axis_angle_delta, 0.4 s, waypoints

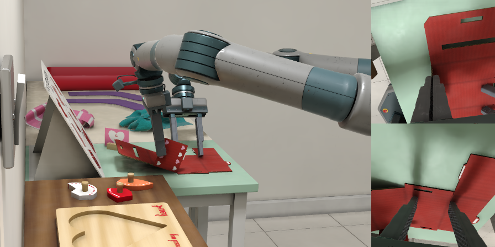R 680 -14 19, -34 43 -84, -78 -62 0, 60. L 685 150 66, -13 -10 -99, 60 -80 0, 2. Base. Camera -66 1556 538, 42 -87 -24, -90 -44 3

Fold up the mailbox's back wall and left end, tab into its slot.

right position: -0.1 0.0 -0.6; rotation: -0.99 0.03 0.17 0.2; gripper: 6.0
left position: -1.9 -1.6 1.1; rotation: 0.59 -0.80 -0.01 19.7; gripper: 0.0
base: 0.0 0.0 0.0
